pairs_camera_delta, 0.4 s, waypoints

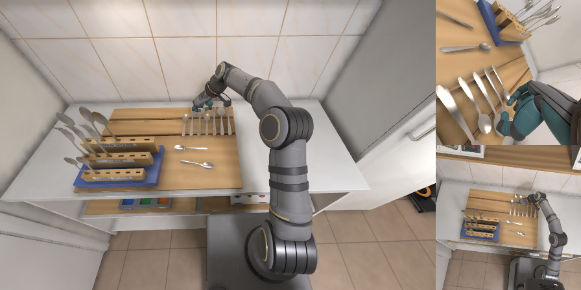R -64 -151 750, 5 33 94, -99 15 -1, 7, tips 14 25 90, 15 54 92, 5 37 62. Base. Head -2 53. Camera 594, 0 -60 -80

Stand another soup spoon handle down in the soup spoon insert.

position x=+79 y=+10 z=+57 rotation rx=-15.3 ry=+2.3 rz=+6.5 grip=-1 thumb thumb_x=+0 thumb_y=+0 thumb_z=+1 index index_x=+0 index_y=+0 index_z=+0 middle middle_x=+0 middle_y=+0 middle_z=-1
